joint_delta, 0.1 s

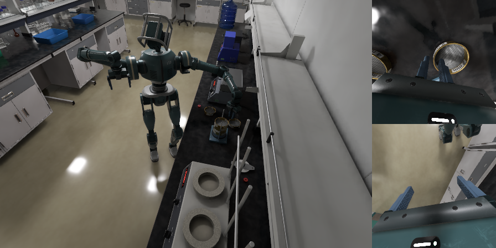R joints 6 114 27 127 -51 100 -135, 274 -314 343, 0 0 -100, 0 100 0, 110. L joints 64 67 -69 77 81 -85 -67, 476 485 60, 0 0 -100, 96 26 0, 24. Torso joints 428. Base. Camera 1470 -263 1070, -68 25 -69, 31 95 4

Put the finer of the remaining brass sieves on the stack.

R500500500500500500500500 L500496500490496503495500 B500500500
